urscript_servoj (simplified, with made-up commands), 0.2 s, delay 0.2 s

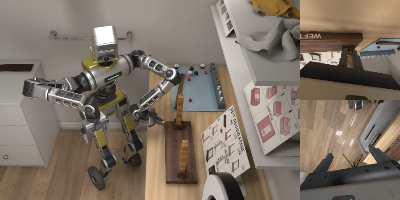R joints -24 129 35 113 -56 81 -140, 376 -275 288, 0 0 -100, 0 100 0, 110. L joints 98 8 -126 115 75 -104 153, 365 162 84, 32 69 -64, -76 60 26, 15. Torso joints 403. Base. Camera 1310 -662 1437, -58 45 -68, 61 79 0
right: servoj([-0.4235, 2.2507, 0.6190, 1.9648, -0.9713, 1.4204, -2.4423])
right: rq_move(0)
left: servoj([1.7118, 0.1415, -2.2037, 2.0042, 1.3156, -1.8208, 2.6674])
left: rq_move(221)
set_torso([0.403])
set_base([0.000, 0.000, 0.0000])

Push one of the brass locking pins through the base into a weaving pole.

left: servoj([1.6545, 0.1527, -2.2559, 1.9945, 1.2452, -1.7838, 2.6983])
left: rq_move(255)
set_base([0.000, 0.000, 0.0003])
